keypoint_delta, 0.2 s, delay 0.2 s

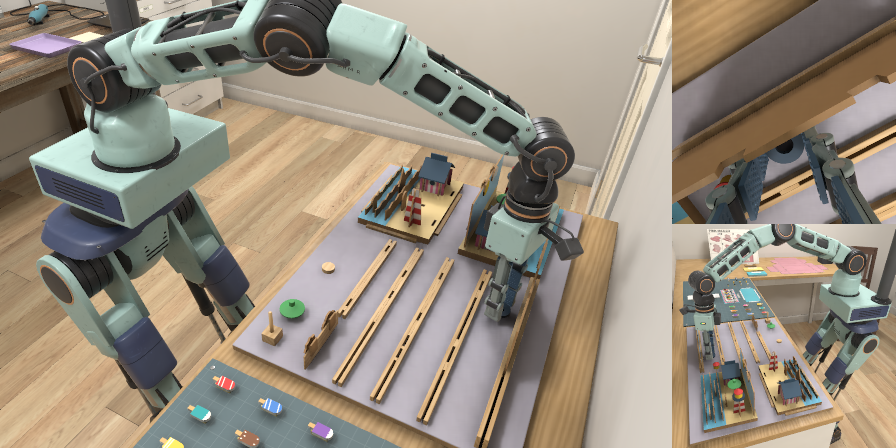R 276 618 618, 0 100 0, -68 0 -73, 34. Base. Camera 662, 0 60 80, 100 -1 0

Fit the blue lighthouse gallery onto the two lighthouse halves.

R477450547497500488502499511 B500500500
